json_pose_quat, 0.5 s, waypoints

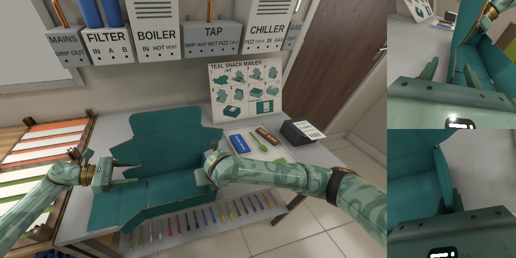R 448 -140 809, 42 0 -91, 1 -100 1, 9. L 517 110 837, 0 -97 -25, -100 0 -1, 62. Base. Head -14 42. Camera 173 -19 1315, 72 -18 -67, -24 -97 0
{"right": {"position": [0.448, -0.140, 0.809], "rotation": [0.002, 0.977, 0.005, 0.213], "gripper": 0.009}, "left": {"position": [0.517, 0.110, 0.837], "rotation": [0.432, 0.557, -0.559, 0.436], "gripper": 0.062}, "base": [0.000, 0.000, 0.000], "head": [-0.243, 0.735]}

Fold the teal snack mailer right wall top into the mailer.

{"right": {"position": [0.482, -0.191, 0.806], "rotation": [0.006, 0.974, 0.008, 0.227], "gripper": 0.000}, "left": {"position": [0.550, 0.121, 0.834], "rotation": [0.418, 0.572, -0.570, 0.416]}}
